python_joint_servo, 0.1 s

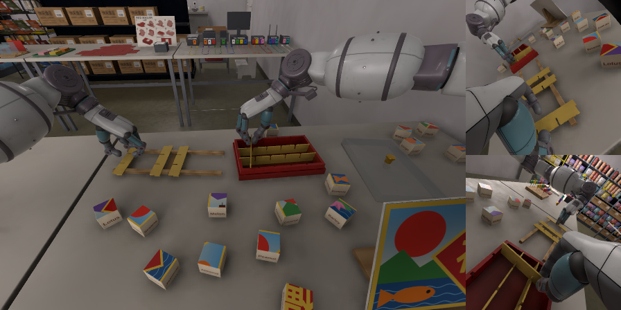R joints -37 121 67 95 134 -56 -61, 754 -263 57, -1 9 -100, 18 98 8, 0, tips 22 49 152, 26 67 154, 6 63 154. L joints 115 32 -71 67 112 -89 -78, 849 135 21, 0 0 -100, 37 93 0, 20, tips 24 -30 133, 25 -86 135, 9 -54 93. Torso joints 251. Base. Camera 267 -28 429, 73 -25 -63, -33 -94 0
right.servo_j([-0.638, 2.106, 1.170, 1.650, 2.346, -0.973, -1.059])
right.gripper.move(0.000)
right.move_thumb(0.022, 0.049, 0.152)
right.move_index(0.026, 0.067, 0.154)
right.move_middle(0.006, 0.063, 0.154)
left.servo_j([2.012, 0.567, -1.243, 1.174, 1.953, -1.555, -1.355])
left.gripper.move(0.020)
left.move_thumb(0.024, -0.030, 0.133)
left.move_index(0.025, -0.086, 0.135)
left.move_middle(0.009, -0.054, 0.093)
torso.move(0.251)
base.move(0.000, 0.000, 0.000)

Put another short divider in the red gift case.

right.servo_j([-0.686, 2.125, 1.209, 1.585, 2.428, -1.062, -1.198])
right.move_thumb(0.026, 0.079, 0.138)
right.move_index(0.029, 0.049, 0.147)
right.move_middle(0.007, 0.051, 0.147)
left.servo_j([2.005, 0.569, -1.242, 1.179, 1.948, -1.545, -1.347])
left.gripper.move(0.021)
left.move_thumb(0.024, -0.029, 0.133)
left.move_index(0.025, -0.087, 0.135)
